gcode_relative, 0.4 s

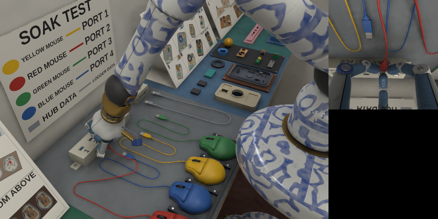R 575 192 49, 39 -1 -92, 46 87 18, 13, tips 0 -16 132, 12 10 132, -10 6 130. Base. Camera 131 616 675, 37 -66 -65, -87 -49 0

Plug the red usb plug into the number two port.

G91 G1 X13.3 Y-1.6 Z-7.3 A-0.1 B-3.7 C0.1 S0.0
